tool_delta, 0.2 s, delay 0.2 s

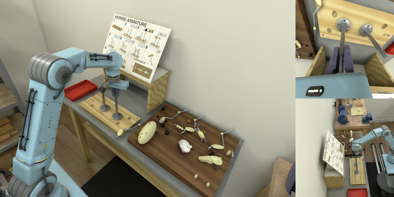R -150 562 748, 0 100 0, -97 0 25, 12. Base. Camera 714, 3 61 79, 100 -6 0

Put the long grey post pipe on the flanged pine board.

R494498500500499599488 B500500500
